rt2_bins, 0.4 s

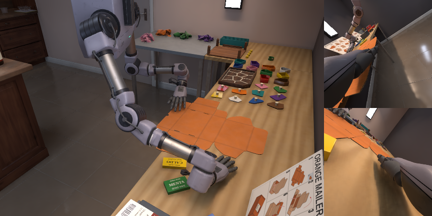R 523 -361 785, 18 29 -94, 50 80 34, 30, tips 56 104 74, 30 143 97, 5 154 102, -20 144 97, -44 120 88. L 314 186 791, -2 -23 -97, 8 97 -23, 29, tips 55 -104 75, 30 -143 97, 5 -153 102, -20 -145 98, -44 -122 85. Base. Camera 401 -1085 1551, -12 85 -51, 99 14 0

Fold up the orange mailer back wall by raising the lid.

0 133 142 124 128 128 128 177 128 128 128 128 128 128 128 128 128 128 128 128 128 128 128 127 128 108 128 128 128 177 128 128 128 128 128 128 128 128 128 128 128 128 128 128 128 128 128 128
